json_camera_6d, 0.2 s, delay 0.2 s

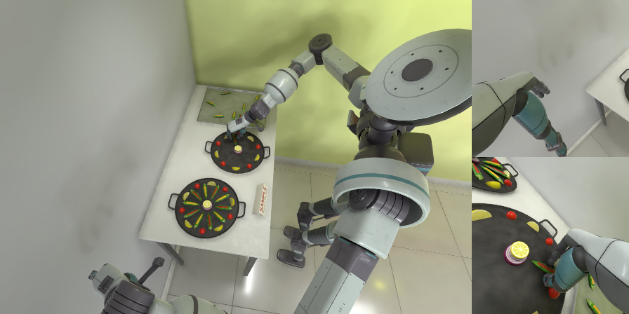R -8 -120 1344, -9 45 89, -99 6 -13, 11, tips 21 36 153, 24 81 155, 9 54 86. L -325 377 670, -3 57 82, 93 32 -19, 119, tips 21 13 152, 30 -130 154, 6 -130 154. Base. Camera 1925, 3 -57 -82
{"right": {"position": [-0.008, -0.120, 1.344], "rotation": [0.111, 0.891, -0.441, -0.990, 0.058, -0.131], "gripper": 0.011, "thumb": [0.021, 0.036, 0.153], "index": [0.024, 0.081, 0.155], "middle": [0.009, 0.054, 0.086]}, "left": {"position": [-0.325, 0.377, 0.670], "rotation": [0.374, -0.756, 0.537, 0.927, 0.325, -0.189], "gripper": 0.119, "thumb": [0.021, 0.013, 0.152], "index": [0.030, -0.130, 0.154], "middle": [0.006, -0.130, 0.154]}, "base": [0.000, 0.000, 0.000]}

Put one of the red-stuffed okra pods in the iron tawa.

{"right": {"position": [-0.003, -0.147, 1.323], "rotation": [0.102, 0.891, -0.442, -0.991, 0.051, -0.125], "gripper": 0.011, "thumb": [0.021, 0.036, 0.153], "index": [0.023, 0.080, 0.155], "middle": [0.009, 0.054, 0.089]}, "left": {"position": [-0.325, 0.376, 0.670], "rotation": [0.375, -0.756, 0.537, 0.927, 0.325, -0.189], "gripper": 0.119, "thumb": [0.021, 0.013, 0.152], "index": [0.030, -0.130, 0.154], "middle": [0.006, -0.130, 0.154]}, "base": [0.000, 0.000, 0.000]}
